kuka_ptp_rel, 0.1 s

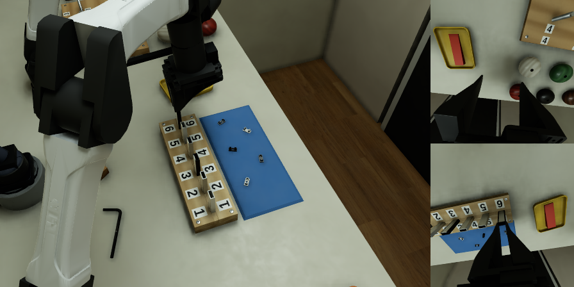R joints 48 39 59 79 92 48, 323 30 88, 7 1 -100, 0 100 1, 14. L joints 2 25 77 78 91 0, 398 293 109, 0 2 -100, 4 100 2, 75. Camera 233 -508 619, 19 61 -77, 94 -33 -2

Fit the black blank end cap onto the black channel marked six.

R: PTP_REL {A1 0.00, A2 -0.14, A3 0.00, A4 0.00, A5 0.00, A6 0.00}
R: GRIP(7.6)
